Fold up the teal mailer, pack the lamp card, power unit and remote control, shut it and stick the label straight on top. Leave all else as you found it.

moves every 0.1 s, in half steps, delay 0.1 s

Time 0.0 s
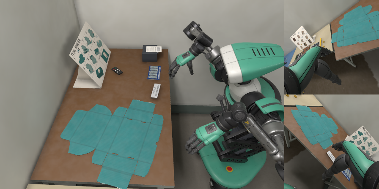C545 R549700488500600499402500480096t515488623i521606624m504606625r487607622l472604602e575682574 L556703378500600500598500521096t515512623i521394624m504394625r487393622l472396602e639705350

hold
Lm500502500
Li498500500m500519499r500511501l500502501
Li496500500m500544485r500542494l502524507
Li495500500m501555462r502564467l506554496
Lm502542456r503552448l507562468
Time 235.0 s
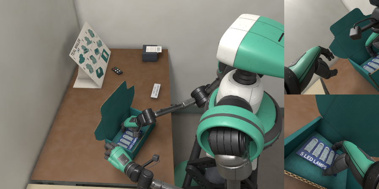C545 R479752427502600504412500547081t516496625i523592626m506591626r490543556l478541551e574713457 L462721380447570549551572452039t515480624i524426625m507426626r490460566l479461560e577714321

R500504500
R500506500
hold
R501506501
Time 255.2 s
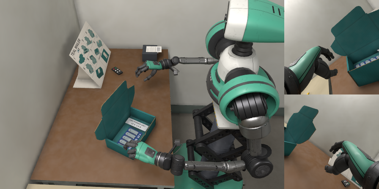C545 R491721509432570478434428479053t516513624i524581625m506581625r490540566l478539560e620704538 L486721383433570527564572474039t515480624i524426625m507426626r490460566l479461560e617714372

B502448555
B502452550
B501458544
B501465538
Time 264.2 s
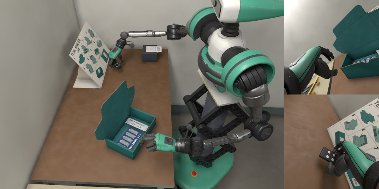C545 R448742567500600500425500434022t517521606i517572608m506545563r490542556l478542551e547686578 L500721390429570510569572490039t515480624i524426625m507426626r490460566l479461560e629714406

hold
hold
R522488471500496500500
R545476440500492500500
R558470425500490500500
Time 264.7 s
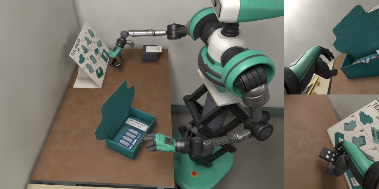C545 R451741564500600500426500433022t517521606i517572608m506545563r490542556l478542551e551686581 L500721390429570510569572490039t515480624i524426625m507426626r490460566l479461560e629714406

R558470425500490500500
R560474421499490499500
R561478416499488499500
R563484412499488499500
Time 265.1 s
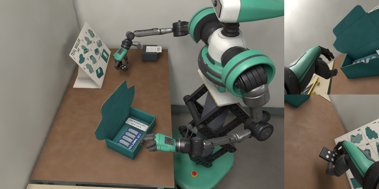C545 R462736547500600500431500428022t517521606i517572608m506545563r490542556l478542551e559684586 L500721390429570510569572490039t515480624i524426625m507426626r490460566l479461560e629714406

R566490407499490499500e521490513
R568494404499490499500e517494509
R568494404499488499500
R568494404499488499500
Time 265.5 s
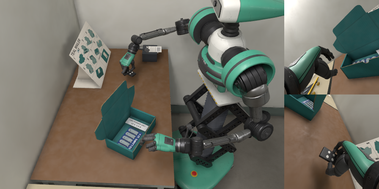C545 R476734528500600500437500423022t517521606i517572608m506545563r490542556l478542551e563683588 L500721390429570510569572490039t515480624i524426625m507426626r490460566l479461560e629714406

R568494404500488500500
R570496402500490500500
R570494402500490500500
R571494404499492499500
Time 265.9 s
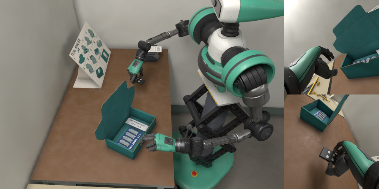C545 R489733508500600500443500418022t517521606i517572608m506545563r490542556l478542551e563687585 L500721390429570510569572490039t515480624i524426625m507426626r490460566l479461560e629714406

R573494408499492499500
R573494408
R568494409500496500500e498554449
R547494408499496501500e487560435
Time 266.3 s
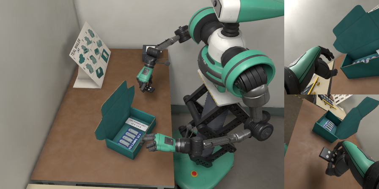C545 R504732489500600500447500415022t517521606i517572608m506545563r490542556l478542551e562696577 L500721390429570510569572490039t515480624i524426625m507426626r490460566l479461560e629714406

R520496408e475558422
R488498409e458550410
R467498407e450538404
R455498407
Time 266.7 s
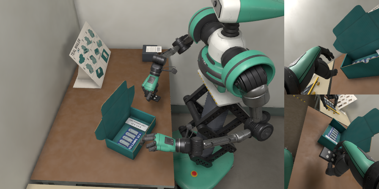C545 R506731470500600500448500415022t517521606i517572608m506545563r490542556l478542551e555707560 L501721390429570510569572490039t515480624i524426625m507426626r490460566l479461560e629714406

R451498408500502500500
R451498408
R451498408
R452498410499502501500
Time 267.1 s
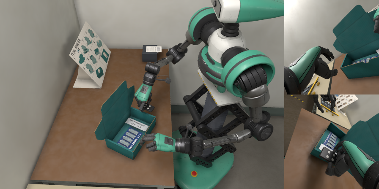C545 R496731451501600500447501415022t517521606i517572608m506545563r490542556l478542551e544709540 L500721390429570510569572490039t515480624i524426625m507426626r490460566l479461560e629714406

R452498410
R451498408e449468424
R450498410499502501500e451460425
R448498411e462460420
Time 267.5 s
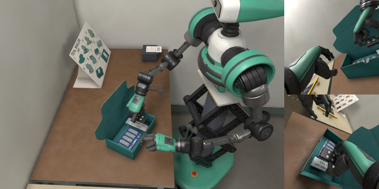C545 R486731432500600501447501415022t517521606i517572608m506545563r490542556l478542551e534703523 L500721390429570510569572490039t515480624i524426625m507426626r490460566l479461560e629714406

R455500416497502500500e475466419
R470500446
hold
hold
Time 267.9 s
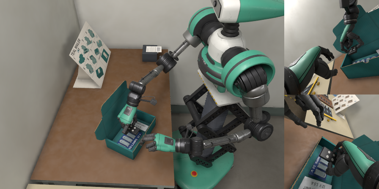C545 R478731418501600500446501416022t517521606i517572608m506545563r490542556l478542551e530698511 L500721389429570510569572490039t515480624i524426625m507426626r490460566l479461560e629714406

R500500506499502501500
hold
hold
R490528504
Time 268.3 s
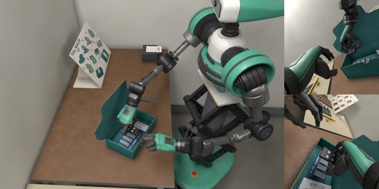C545 R478731418500600500445500416022t517521606i517572608m506545563r490542556l478542551e530698512 L500721390429570510569572490039t515480624i524426625m507426626r490460566l479461560e629714406

R483556508
R484572510
R491568505
R499560501
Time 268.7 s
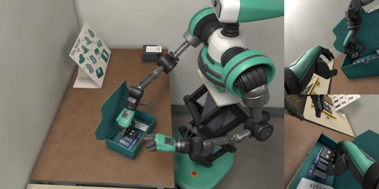C545 R475742420500600500446500416022t517521606i517572608m506545562r490542556l478542551e532700512 L500721390429570510569572490039t515480624i524426625m507426626r490460566l479461560e629714406

R500550500
R500534500
R499524501t499506499i501493497r500501499
R500518500
